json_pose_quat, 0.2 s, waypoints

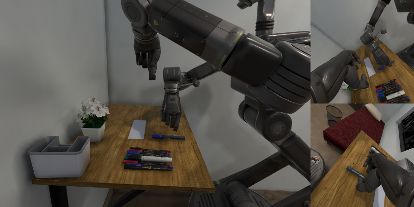R 393 127 801, 0 -12 -99, 0 99 -12, 22, tips 16 21 107, 17 73 108, 6 44 74, -10 40 66, -21 39 60. L 480 248 1019, -2 -20 -98, 0 98 -20, 24, tips 16 -20 106, 17 -74 108, 6 -44 75, -10 -40 66, -22 -39 59. Camera 460 786 1087, 2 -96 -27, -100 -3 3
{"right": {"position": [0.393, 0.127, 0.801], "rotation": [0.001, -0.001, -0.998, 0.059], "gripper": 0.022, "thumb": [0.016, 0.021, 0.107], "index": [0.017, 0.073, 0.108], "middle": [0.006, 0.044, 0.074], "ring": [-0.010, 0.040, 0.066], "little": [-0.021, 0.039, 0.060]}, "left": {"position": [0.480, 0.248, 1.019], "rotation": [0.013, 0.001, -0.995, 0.101], "gripper": 0.024, "thumb": [0.016, -0.020, 0.106], "index": [0.017, -0.074, 0.108], "middle": [0.006, -0.044, 0.075], "ring": [-0.010, -0.040, 0.066], "little": [-0.022, -0.039, 0.059]}}

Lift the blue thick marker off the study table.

{"right": {"position": [0.394, 0.128, 0.777], "gripper": 0.016, "thumb": [0.017, 0.026, 0.107], "index": [0.017, 0.068, 0.108], "middle": [0.006, 0.044, 0.075]}, "left": {"gripper": 0.025, "thumb": [0.016, -0.019, 0.106], "index": [0.017, -0.074, 0.107], "little": [-0.021, -0.039, 0.060]}}
